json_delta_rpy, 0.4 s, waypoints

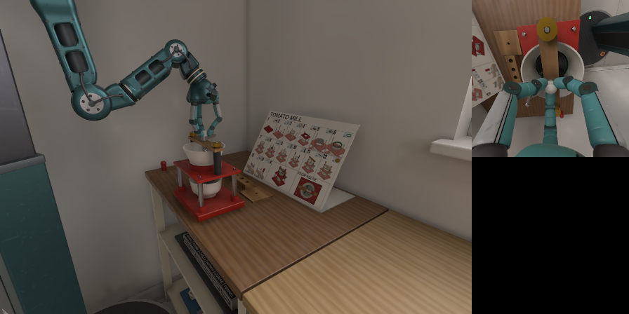R 335 -221 247, 0 0 -100, -43 90 0, 13, tips 0 -14 151, 13 8 151, -14 8 151. Base. Camera -294 -672 420, 83 45 -32, 47 -88 -1

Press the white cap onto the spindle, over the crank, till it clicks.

{"arm": {"position": {"x": -0.1, "y": 0.0, "z": 0.5}, "rotation": {"roll": -0.2, "pitch": 0.4, "yaw": 0.0}, "grip": 0.00, "thumb": {"thumb_x": 0.0, "thumb_y": 23.0, "thumb_z": -14.0}, "index": {"index_x": -29.0, "index_y": -15.0, "index_z": -21.0}, "middle": {"middle_x": 30.0, "middle_y": -17.0, "middle_z": -23.0}}}
